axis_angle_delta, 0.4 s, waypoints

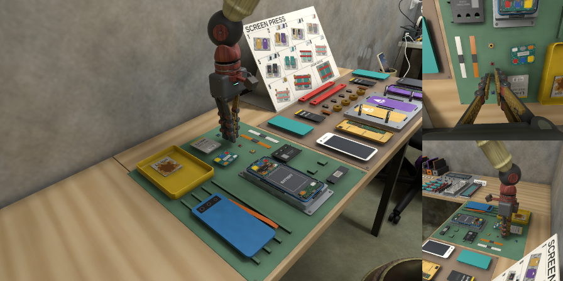R 700 32 32, 0 0 -100, 46 89 0, 11. Camera 479 691 437, 34 -78 -52, -93 -35 -9

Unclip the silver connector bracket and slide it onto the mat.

position: 0.5 -0.4 -1.2; rotation: -0.16 -0.79 -0.60 0.7; gripper: 1.0
